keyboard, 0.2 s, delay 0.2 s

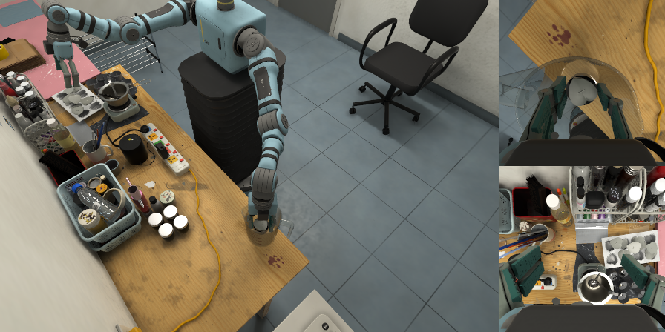R -674 683 880, -26 94 -22, -65 0 76, 120. L 40 881 393, 0 100 -9, -100 0 -1, 52. Camera 976, 0 82 58, 100 0 0

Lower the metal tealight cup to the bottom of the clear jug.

L> f16 x4
